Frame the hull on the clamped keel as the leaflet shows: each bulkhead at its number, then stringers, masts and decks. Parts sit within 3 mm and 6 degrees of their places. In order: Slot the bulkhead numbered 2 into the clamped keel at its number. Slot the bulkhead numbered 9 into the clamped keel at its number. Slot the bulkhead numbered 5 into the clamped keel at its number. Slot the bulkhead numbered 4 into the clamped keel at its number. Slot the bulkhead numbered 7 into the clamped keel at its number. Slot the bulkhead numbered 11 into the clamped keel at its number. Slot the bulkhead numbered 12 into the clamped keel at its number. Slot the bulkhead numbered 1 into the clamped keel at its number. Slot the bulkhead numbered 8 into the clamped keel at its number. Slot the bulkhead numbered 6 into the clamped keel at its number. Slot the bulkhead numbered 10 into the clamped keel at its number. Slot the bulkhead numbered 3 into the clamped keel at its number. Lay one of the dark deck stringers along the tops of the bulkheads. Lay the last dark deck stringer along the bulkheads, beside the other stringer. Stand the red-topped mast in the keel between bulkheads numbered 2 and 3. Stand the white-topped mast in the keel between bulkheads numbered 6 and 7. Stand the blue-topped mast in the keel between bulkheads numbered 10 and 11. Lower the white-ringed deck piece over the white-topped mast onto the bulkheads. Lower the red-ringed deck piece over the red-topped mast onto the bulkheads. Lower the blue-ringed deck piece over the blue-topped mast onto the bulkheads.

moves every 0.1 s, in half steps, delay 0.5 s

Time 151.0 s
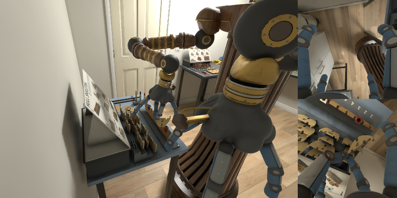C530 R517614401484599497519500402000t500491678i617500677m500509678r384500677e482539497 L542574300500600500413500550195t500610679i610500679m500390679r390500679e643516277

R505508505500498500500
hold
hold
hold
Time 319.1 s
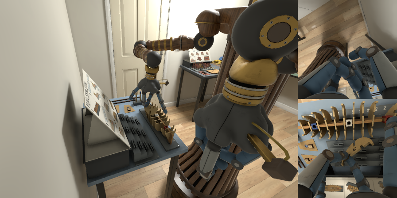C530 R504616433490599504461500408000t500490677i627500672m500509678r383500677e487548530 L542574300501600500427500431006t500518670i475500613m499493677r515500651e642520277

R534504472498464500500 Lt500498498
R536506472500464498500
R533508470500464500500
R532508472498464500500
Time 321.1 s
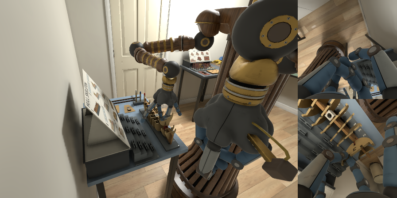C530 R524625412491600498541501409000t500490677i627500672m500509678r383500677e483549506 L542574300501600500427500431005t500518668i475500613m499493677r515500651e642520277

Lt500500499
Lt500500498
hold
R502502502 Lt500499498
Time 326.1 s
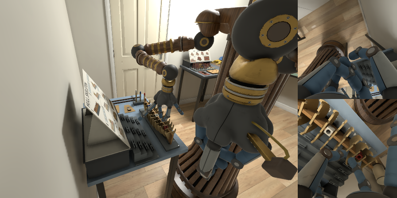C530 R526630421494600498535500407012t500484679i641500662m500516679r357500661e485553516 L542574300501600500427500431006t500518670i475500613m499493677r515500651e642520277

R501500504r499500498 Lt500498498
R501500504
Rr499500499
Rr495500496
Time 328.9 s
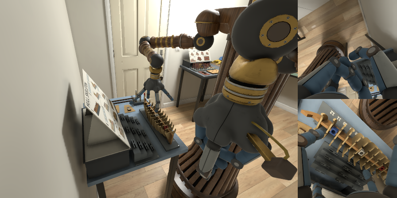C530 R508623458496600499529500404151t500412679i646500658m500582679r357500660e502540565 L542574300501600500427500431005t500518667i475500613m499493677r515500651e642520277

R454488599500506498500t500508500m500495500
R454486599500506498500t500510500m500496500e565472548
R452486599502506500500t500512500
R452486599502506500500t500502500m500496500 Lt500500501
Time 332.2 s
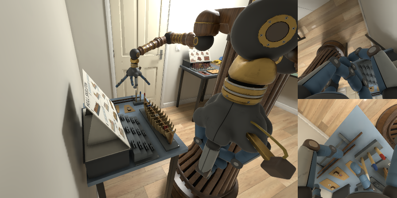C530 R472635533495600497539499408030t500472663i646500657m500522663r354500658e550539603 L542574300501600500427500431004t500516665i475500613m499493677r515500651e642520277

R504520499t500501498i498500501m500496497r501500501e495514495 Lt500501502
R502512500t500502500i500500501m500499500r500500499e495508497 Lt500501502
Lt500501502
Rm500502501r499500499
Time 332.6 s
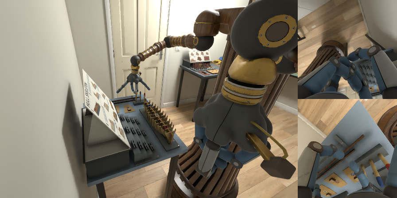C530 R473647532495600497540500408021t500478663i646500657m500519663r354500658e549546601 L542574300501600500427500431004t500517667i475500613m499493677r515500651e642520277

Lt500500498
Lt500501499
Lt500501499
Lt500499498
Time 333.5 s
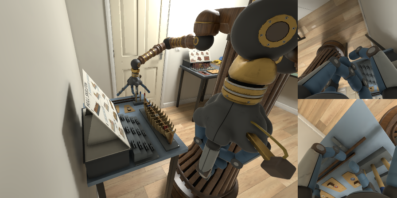C530 R473651532494600497540500408017t500482663i646500658m500518663r354500657e549547601 L542574300501600500427500431007t500519669i475500613m499493677r515500651e642520277

R502502500
R500516502
R501532504
R503534504
R502526502
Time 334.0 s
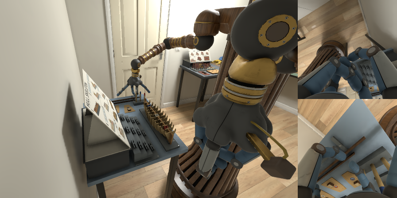C530 R473651531494600497540500408017t500482663i646500658m500518663r354500657e549547601 L542574300501600500427500431004t500516665i475500613m499493677r515500651e642520277

R502514500 Lt500500501
hold
R502498500 Lt500500501
Lt500501501
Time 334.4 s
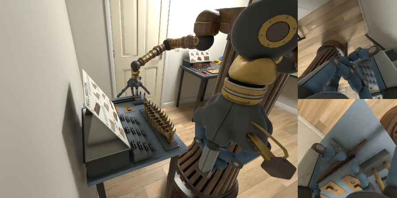C530 R473657532495600497540500408017t500482663i646500658m500518663r354500657e549551600 L542574300501600500427500431004t500516665i475500613m499493677r515500651e642520277

Rt500503500m500497500 Lt500501502
Rt500505500m500495500
Rt500505500 Lt500501502
Rt500505500m500495500 Lt500501502
Rt500505500m500495500 Lt500501502
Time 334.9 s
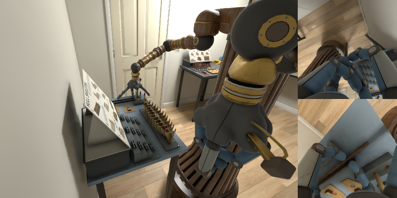C530 R473659532494600497540500408017t500482663i646500658m500518663r354500657e549552600 L542574300501600500427500431005t500517666i475500613m499493677r515500651e642520277

Rt500505500m500495500 Lt500500501
Rt500505500m500495500 Lt500499498
Rt500502498m500497497r501500501 Lt500500499
Rt500503496i496500503m500495495r504500504 Lt500500499
Rt500504496i495500505m500493494r506500505 Lt500500498
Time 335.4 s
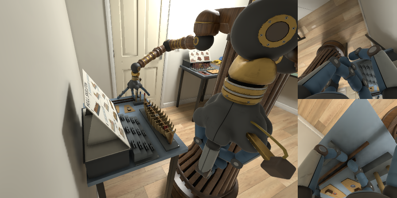C530 R473659532494600497540500408005t500488663i646500658m500513663r354500657e549552600 L542574300501600500427500431006t500518669i475500613m499493677r515500651e642520277

Ri495500505m500494497
Rt500505498i494500505m500493497 Lt500499498
Rt500505497i497500502m500492495r505500504 Lt500498498
Rt500506496i498500501m500491494r507500505
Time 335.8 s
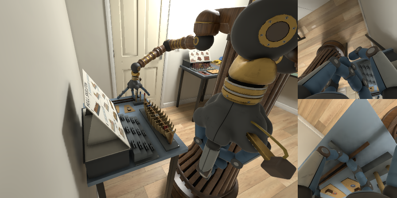C530 R473659532494600497540500408000t500491663i646500658m500510663r354500658e549552600 L542574300501600500427500431006t500518669i475500613m499493677r515500651e642520277

Ri496500503m500490493
Rt500507495i493500505r505500503
R502498502i492500505m500489492r505500503
R502478502500498500500t500508494i494500504m500488491r505500503
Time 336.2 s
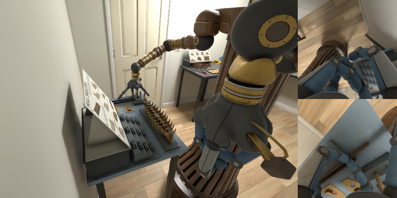C530 R473659532494600497540500408000t500491663i639500664m500510663r360500662e549552600 L542574300501600500427500431005t500517666i475500613m499493677r515500651e642520277

R500454500500494500500i495500503m500487490r505500503
R500430500498484500500t500509493i496500503r504500503 Lt500501501
R502414500498472500500i495500503m500486489r504500503
R502408502498464500500t500510492i495500502m500485488r504500502e502434510 Lt500501501
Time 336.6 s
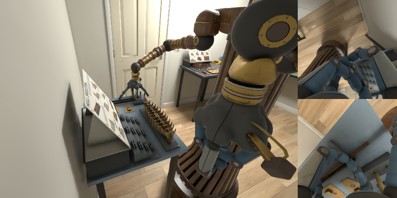C530 R473659532494600497540500408000t500491663i634500667m500510663r367500668e549552600 L542574300501600500427500431003t500516665i475500613m499493677r515500651e642520277

R502410500496462501500i496500502m500484487r504500502e503436508 Lt500501501
R502410500496462501500t500510491i496500502m500483487r504500502e505442505
R502410500496460501500t500511491i497500502m500483486r504500502e505444505 Lt500501502
R500412502496460501500t500511490i496500502m500482485r505500502e507446503 Le496500501
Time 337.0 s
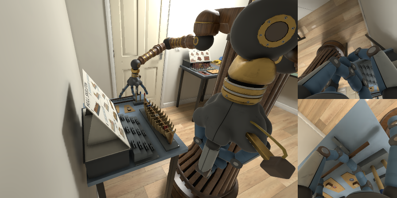C530 R473647532494600496548500412000t500492663i628500671m500510663r373500671e550543602 L542574300501600500427500431004t500516666i475500613m499493677r515500651e642520277

R502412500498462500500t500512489i496500502m500481484r505500502 Lt500501502
R506416489498462500500 Lt500501502
R512424476496462501500i497500502r503500502 Lt500501502
R524440451496464501500e484472491 Lt500500501
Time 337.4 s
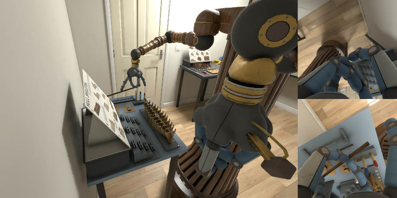C530 R473627532495600493571499430000t500492664i622500674m500510664r377500673e552529604 L542574300501600500427500431005t500517667i475500613m499493677r515500651e642520277

R536456427498466498500e472480489 Lt500499498
R543476409498470500500e456490479 Lt500500499
R548492401498474500500e450500478 Lt500500499
R550498398496476499500e443506473 Lt500500498
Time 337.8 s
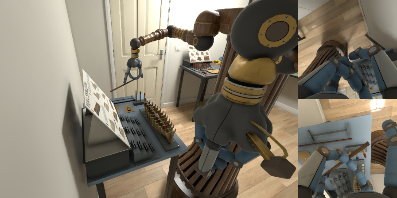C530 R474609530496599490589499454000t500492664i618500676m500510664r381500675e554520604 L542574300501600500427500431006t500518670i475500613m499493677r515500651e642520277

R550500398496478499500e435506466
R550500400498478500500e431508463 Lt500499498
R548500401498476500500e426506456 Lt500498498
R550498398496476501500e422506446 Lt500498498
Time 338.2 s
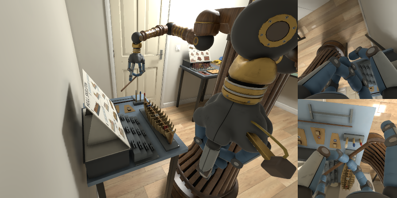C530 R481601513498599488597499477000t500492664i617500677m500510663r383500677e547516601 L542574300501600500427500431006t500518669i475500613m499493677r515500651e642519277

R550502398496476501500e419508439
R548514402496474501500e417520431
R544532411496470499500e424532434
R532564438496468499500e442552445
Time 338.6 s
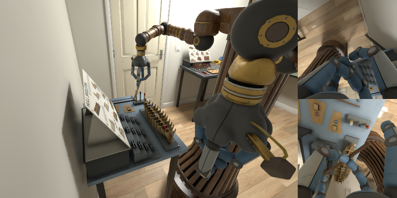C530 R492601491501599487600499495000t500492664i617500677m500510664r383500677e532517593 L542574300501600500427500431005t500517667i475500613m499493677r515500651e642519277

R517590469496468501500e464566468
R507600491496472501500e485568484 Lt500501501e496498501
R502594502496478501500e495560493
R501572506498488502500 Lt500501501e496508499
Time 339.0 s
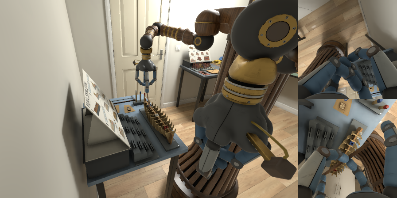C530 R502604469503599486599499515000t500492664i617500677m500510664r383500677e514520579 L542574300501600500427500431003t500516665i475500613m499493677r515500651e642520277

R503550504 Lt500500501
R502526502
Lt500501502
hold
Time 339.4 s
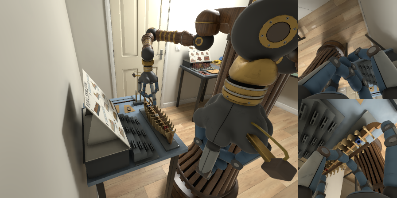C530 R505623462507599485593499537000t500492664i617500677m500510664r383500677e509533574 L542574300501600500427500431004t500516665i475500613m499493677r515500651e642519277

Lt500501502
R502500502 Lt500501502
Lt500500501
R500498502496500499500 Lt500499498
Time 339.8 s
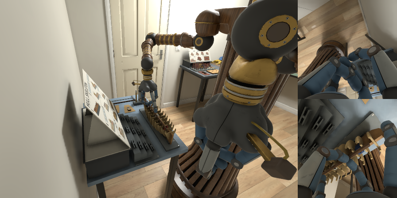C530 R505633462507599485592500540000t500492664i617500677m500510664r383500677e509538573 L542574300501600500427500431004t500516667i475500613m499493677r515500651e642520277

R499496506491500497500 Lt500500498
R497496509489500498500
R499496508489500498500 Lt500499498
R501496504491500497500
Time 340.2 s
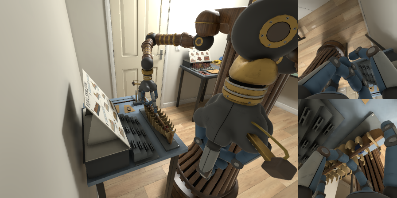C530 R505633462506599485592500540000t500492664i617500677m500510664r383500677e509538573 L542574300501600500427500431006t500518669i475500613m499493677r515500651e642520277

R500498502 Lt500498498
hold
hold
hold
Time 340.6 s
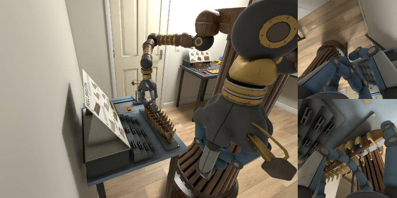C530 R505632463508597479592501540000t500492664i617500677m500510664r383500677e514539578 L542574300501600500427500431005t500517667i475500613m499493677r515500651e642520277

hold
hold
R502500502 Lt500501500
Lt500501501
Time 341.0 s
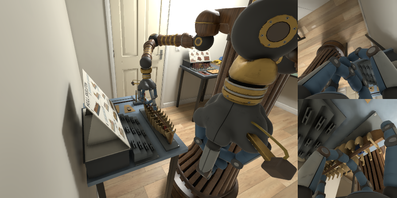C530 R504632463509597477592501540000t500492664i617500677m500510664r383500677e515540579 L542574300501600500427500431003t500515665i475500613m499493677r515500651e642520277

R502500502
hold
Lt500500501
R502500502 Lt500501501
R506506501504496501500 Lt500501501
R510512500507492503500 Lt500501502
R508516501511494504500
R506516499515498506500 Lt500501502
R504516499513500506500 Lt500501502
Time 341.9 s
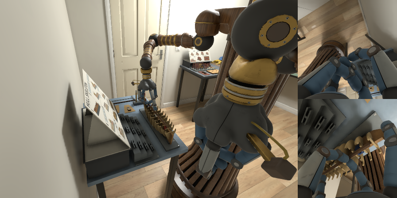C530 R505632463509597477592501540000t500492664i617500677m500510664r383500677e515540580 L542574300501600500427500431004t500516667i475500613m499493677r515500651e642520277

R502516500 Lt500501502
R502508502502500502500 Lt500500501
Lt500499498
Lt500501499
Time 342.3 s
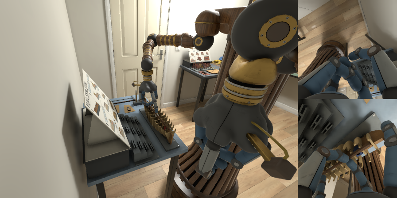C530 R506636463507599485590500543000t500492664i617500677m500510664r383500677e510539574 L542574300501600500427500431005t500518669i475500613m499493677r515500651e642520277

R500500502 Lt500501499
Lt500500498
hold
Lt500498498
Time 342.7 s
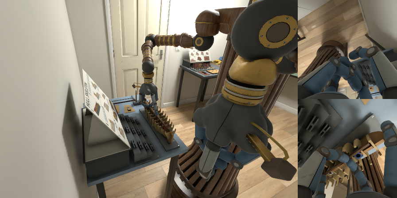C530 R506638463505599488590500543000t500492664i617500677m500510664r383500677e508540572 L542574300501600500427500431006t500518670i475500613m499493677r515500651e642520277

R500500500 Lt500498497
hold
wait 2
Rt500506495m500490493
Rt500500501m500499500
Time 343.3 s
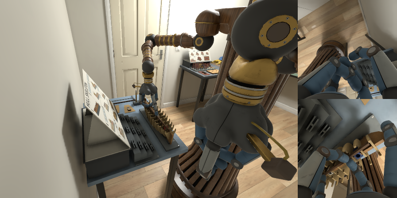C530 R506638463505599488590500543000t500492664i617500677m500510664r383500677e508540572 L542574300501600500427500431005t500518667i475500613m499493677r515500651e642520277

Rt500499500m500501500
Rt500498500m500502500 Lt500500501
Rt500497500m500503500
Rt500496500m500504500 Lt500500501
Rt500492500i512500493m500508500r489500494 Lt500500501
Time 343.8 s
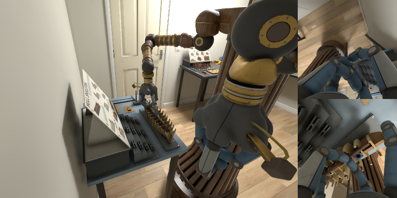C530 R506638463505599488590500543000t500492664i617500677m500510664r383500677e508540572 L542574300501600500427500431004t500516665i475500613m499493677r515500651e642520277

Rt500492499i517500490m500506499r484500491 Lt500501502
Rt500493499i517500490r481500488
Rt500495499i516500489r483500489 Lt500501502
Ri513500490r487500490
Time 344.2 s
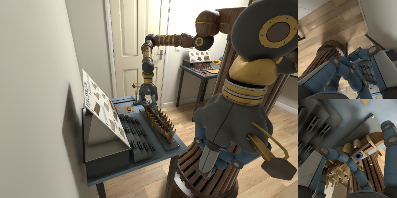C530 R506638463505599488590500543004t500489664i617500677m500512664r383500677e508540572 L542574300501600500427500431004t500516666i475500613m499493677r515500651e642520277

Ri510500492r491500493 Lt500501502
R502490502i506500495r496500496 Lt500500501
R502474502t500500501i503500497 Lt500499498
R504458497504500501500t500502501 Lt500500499
